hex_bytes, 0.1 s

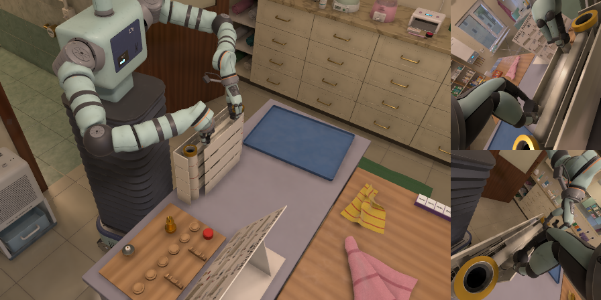R -31 871 956, -1 100 -1, 36 1 93, 12, tips 13 22 104, 13 56 105, 5 36 60. L 65 870 1097, 0 100 1, -53 -1 85, 12, tips 13 -22 104, 13 -57 105, 5 -36 59. Base. Camera 1968, 3 69 72, 100 -4 0

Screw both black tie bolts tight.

8017FE806803800A7AFFF8008008008008008008008017F0800800800809804A7BFFF800800800800800800800800800800800800
